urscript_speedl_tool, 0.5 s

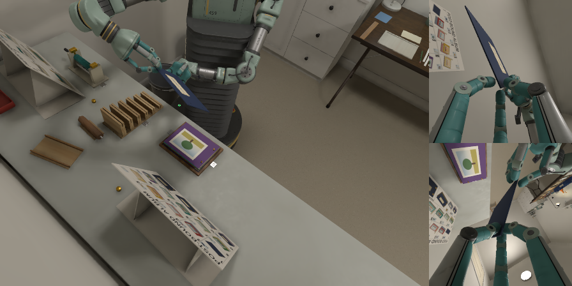R -114 604 695, 81 56 -15, 57 -72 40, 0, tips 0 -8 146, 6 4 144, -4 4 146. L -57 699 763, -8 -56 -83, 59 -70 42, 18, tips 0 15 147, 16 -9 146, -15 -9 146. Base. Camera 968, 10 82 56, 99 -12 0

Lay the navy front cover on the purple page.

speedl(in_tool([0.000, 0.000, 0.000, 0.00, 0.00, 0.00]), a=5) # right
rq_move(201) # right
set_thumb([0.000, -0.002, 0.000]) # right
set_index([0.000, 0.000, 0.000]) # right
set_middle([0.000, 0.000, 0.000]) # right
speedl(in_tool([0.000, -0.001, 0.009, 0.00, 0.00, 0.00]), a=5) # left
rq_move(251) # left
set_thumb([0.000, -0.010, -0.001]) # left
set_index([-0.011, 0.007, 0.000]) # left
set_middle([0.007, 0.005, 0.000]) # left
set_base([0.000, 0.000, 0.000])
